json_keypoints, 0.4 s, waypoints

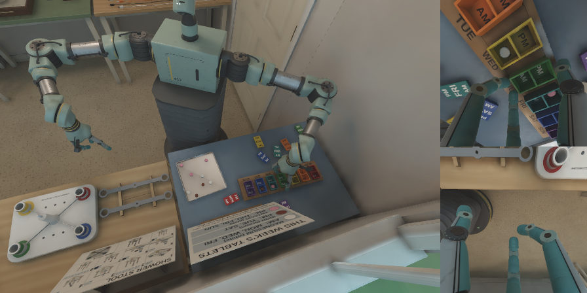R 443 -365 99, 0 0 -100, 1 -100 0, 62, tips 0 -85 146, 13 8 147, -14 8 147. L 333 536 40, -2 1 -100, 89 45 -1, 62, tips 0 86 146, 14 -8 147, -13 -8 147. Base. Camera 759 252 959, -47 -4 -88, -22 97 7
{"right": {"points": [443.6, -365.3, 219.4, 442.7, -324.3, 99.4, 443.5, -406.1, 99.3], "thumb": [0.0, -85.3, 146.4], "index": [13.5, 7.9, 146.8], "middle": [-13.7, 8.1, 146.6]}, "left": {"points": [335.0, 534.7, 160.1, 369.6, 554.1, 39.7, 296.4, 517.0, 40.7], "thumb": [0.0, 85.5, 146.2], "index": [14.1, -7.8, 147.2], "middle": [-13.3, -7.9, 146.8]}, "base": [0.0, 0.0, 0.000]}

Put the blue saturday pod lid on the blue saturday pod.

{"right": {"points": [443.7, -365.5, 219.3, 442.7, -324.7, 99.4, 443.6, -405.8, 99.2], "thumb": [0.0, -84.6, 146.4], "index": [13.3, 7.7, 146.7], "middle": [-13.7, 8.0, 146.6]}, "left": {"points": [331.7, 531.6, 183.7, 368.1, 546.4, 63.3, 291.8, 519.0, 64.2], "thumb": [0.0, 85.3, 146.2], "index": [13.6, -7.8, 147.0], "middle": [-13.1, -7.9, 146.8]}, "base": [0.0, 0.1, 0.000]}
